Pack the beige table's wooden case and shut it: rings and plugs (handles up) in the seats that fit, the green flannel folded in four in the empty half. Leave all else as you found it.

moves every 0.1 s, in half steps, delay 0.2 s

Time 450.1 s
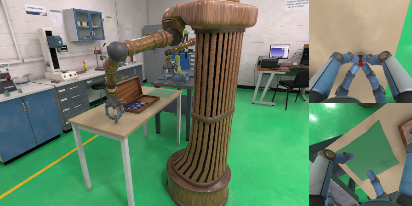C520 R537607747501600500404500528060t500460679i646500657m500540679r354500658e635500750 L416644564500600500528500404015t500518676i516500675m500484675r484500675e451512487

Lt500501501i500501500m500501500r501499500
Lt500491496i488500494m500513494r512500494
Lt500489495i485500492m500515492r515500492
Lt500503503i506500504m500494504r493500504
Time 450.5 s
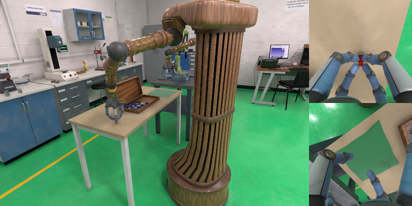C520 R537607747500600500404500528060t500460679i646500657m500540679r354500658e635500750 L416644564500600500528500404020t500521678i520500677m500481677r480500677e451512487

Lt500502501i502500501m500498501r499500501
Lt500497498i495500497m500505497r506500497
Lt500490494i486500492m500515492r515500492
Lm500513493r513500493
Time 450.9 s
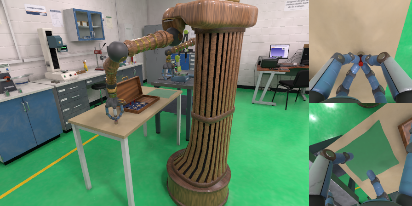C520 R537607747501600500404500528060t500460679i646500657m500540679r354500658e635500749 L416644564500600500528500404015t500518678i517500677m500484677r483500677e451512487

Lm500511494r511500494
L503492500i490500495
L504472502e493478504
L504452510
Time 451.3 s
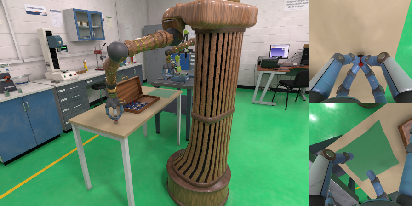C520 R537607747501600500404500528060t500460679i646500657m500540679r354500658e635500749 L416645564500600500528500404008t500516676i514500675m500488675r486500675e451513487

L511450544
L516462580
L521476600
L521486606e449518571
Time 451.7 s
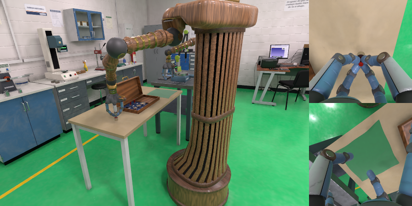C520 R537607747500600500404500528060t500460679i646500657m500540679r354500658e635500750 L417637569500600501528501404009t500516676i514500675m500487675r486500675e450507488

L522488607e448520580
L523486606e452520581
L523486606
L522486607
